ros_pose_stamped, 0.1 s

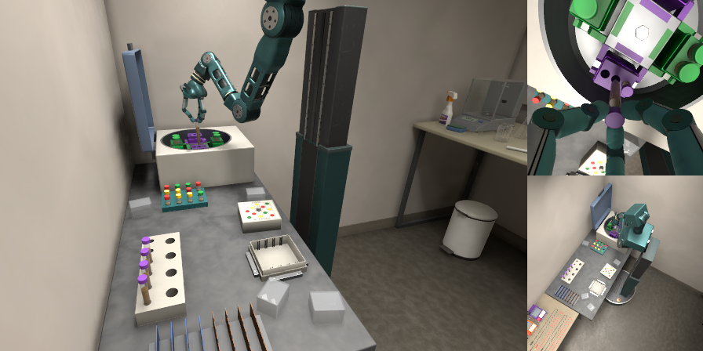R 297 -345 301, 1 1 -100, -100 9 0, 15, tips 0 -16 152, 13 8 152, -14 8 152. Base. Camera 526 893 610, -37 -83 -42, -92 40 3
pose: {position: {x: 0.2966, y: -0.3449, z: 0.3006}, orientation: {x: -0.675, y: 0.738, z: 0.002, w: 0.006}}
gripper: {position: 0.0155}
thumb: {thumb_x: 0.0000, thumb_y: -0.0163, thumb_z: 0.1517}
index: {index_x: 0.0134, index_y: 0.0078, index_z: 0.1520}
middle: {middle_x: -0.0141, middle_y: 0.0081, middle_z: 0.1520}
base: {forward: 0.0000, left: 0.0000, turn_left: 0.000}

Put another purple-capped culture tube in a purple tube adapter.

pose: {position: {x: 0.2968, y: -0.3457, z: 0.2926}, orientation: {x: -0.675, y: 0.738, z: 0.005, w: 0.008}}
gripper: {position: 0.0007}
thumb: {thumb_x: 0.0000, thumb_y: -0.0096, thumb_z: 0.1487}
index: {index_x: 0.0044, index_y: 0.0017, index_z: 0.1470}
middle: {middle_x: -0.0051, middle_y: 0.0012, middle_z: 0.1470}
